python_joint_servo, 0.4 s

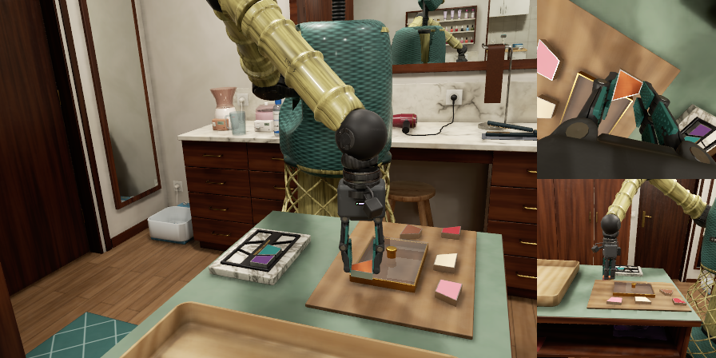R joints 120 9 35 86 -45 -50 54, 826 -3 78, 1 0 -100, -17 -99 0, 38. Torso joints 605. Base. Camera 1571 -104 464, -95 -8 -29, -6 100 -7
arm.servo_j([2.101, 0.165, 0.604, 1.507, -0.785, -0.867, 0.942])
arm.gripper.move(0.038)
torso.move(0.605)
base.move(0.000, 0.000, 0.000)

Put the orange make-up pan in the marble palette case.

arm.servo_j([2.248, 0.262, 0.510, 1.777, -0.816, -0.763, 1.069])
arm.gripper.move(0.023)
